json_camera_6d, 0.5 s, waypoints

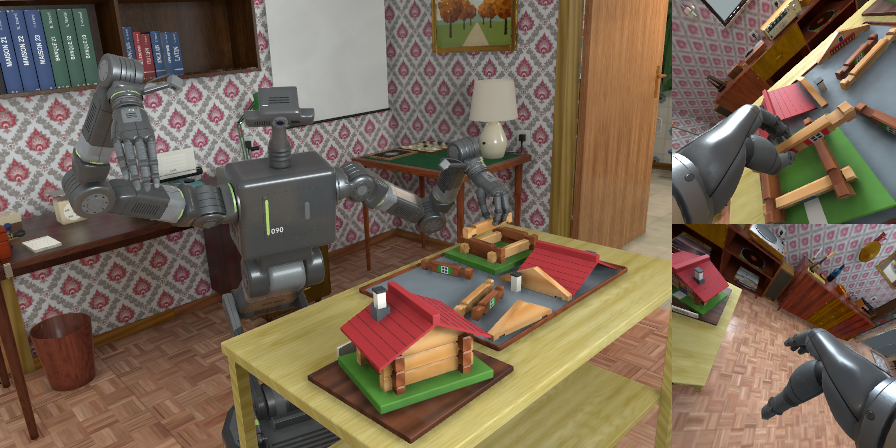R -367 -93 1145, 7 95 31, 38 26 -89, 96, tips 15 -12 123, 21 106 124, 4 106 125, -13 107 122, -28 104 102. L 440 -11 1632, 12 97 21, -58 -11 81, 13, tips 15 -33 124, 24 -61 125, 6 -60 125, -10 -42 56, -22 -41 51. Base. Camera 1445, -7 -95 -31
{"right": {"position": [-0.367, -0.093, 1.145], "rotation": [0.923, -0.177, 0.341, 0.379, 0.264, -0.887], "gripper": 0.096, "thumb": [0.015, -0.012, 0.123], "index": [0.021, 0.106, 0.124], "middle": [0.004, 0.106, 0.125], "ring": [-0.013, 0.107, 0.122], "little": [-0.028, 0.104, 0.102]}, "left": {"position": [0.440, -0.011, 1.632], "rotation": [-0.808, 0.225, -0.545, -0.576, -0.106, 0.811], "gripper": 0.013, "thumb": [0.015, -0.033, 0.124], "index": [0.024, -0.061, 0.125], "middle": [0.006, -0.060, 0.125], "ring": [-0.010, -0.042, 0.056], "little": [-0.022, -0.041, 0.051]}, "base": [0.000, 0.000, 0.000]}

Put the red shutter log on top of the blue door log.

{"right": {"position": [-0.368, -0.094, 1.147], "rotation": [0.923, -0.177, 0.342, 0.379, 0.263, -0.887], "gripper": 0.096, "thumb": [0.015, -0.012, 0.123], "index": [0.021, 0.106, 0.124], "middle": [0.004, 0.106, 0.125], "ring": [-0.013, 0.107, 0.122], "little": [-0.028, 0.104, 0.102]}, "left": {"position": [0.450, -0.024, 1.707], "rotation": [-0.814, 0.232, -0.533, -0.567, -0.115, 0.816], "gripper": 0.000, "thumb": [0.016, -0.048, 0.120], "index": [0.023, -0.052, 0.123], "middle": [0.006, -0.052, 0.122], "ring": [-0.011, -0.042, 0.057], "little": [-0.021, -0.041, 0.052]}, "base": [0.000, 0.000, 0.000]}
